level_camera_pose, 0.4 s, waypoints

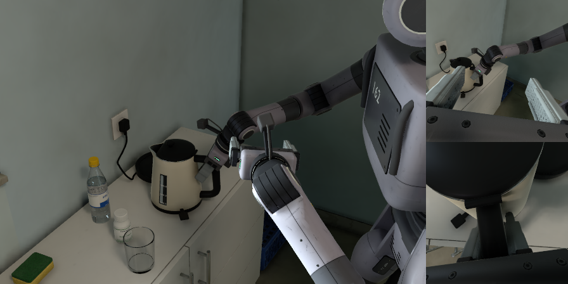R -24 809 1179, -50 85 15, 28 -1 96, 27. L 96 506 831, -3 23 97, 100 8 1, 94. Camera 916, 0 51 86, 100 -1 0
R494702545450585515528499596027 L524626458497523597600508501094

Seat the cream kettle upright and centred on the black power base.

R494698545450585515528499596017
